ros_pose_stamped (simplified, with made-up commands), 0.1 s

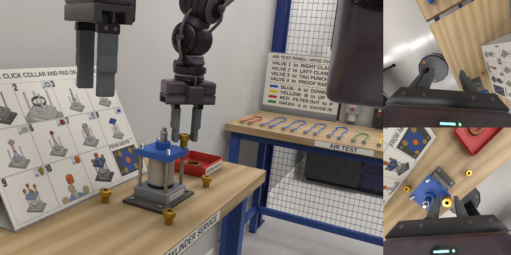R 448 -98 145, 0 0 -100, -63 -78 0, 33. L 378 276 292, 0 0 -100, 88 -48 0, 62. Base. Camera 26 678 358, 45 -87 -21, -88 -48 8
right_pose: {position: {x: 0.4482, y: -0.0983, z: 0.1445}, orientation: {x: 0.943, y: -0.332, z: 0.001, w: 0.000}}
right_gripper: {position: 0.0333}
left_pose: {position: {x: 0.3782, y: 0.2763, z: 0.2919}, orientation: {x: -0.861, y: -0.509, z: 0.000, w: 0.000}}
left_gripper: {position: 0.0618}
base: {forward: 0.0000, left: 0.0000, turn_left: 0.000}

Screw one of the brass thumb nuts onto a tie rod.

right_pose: {position: {x: 0.4483, y: -0.0979, z: 0.1440}, orientation: {x: 0.943, y: -0.332, z: 0.001, w: 0.001}}
right_gripper: {position: 0.0003}
left_pose: {position: {x: 0.3781, y: 0.2765, z: 0.2919}, orientation: {x: -0.861, y: -0.509, z: 0.000, w: 0.000}}
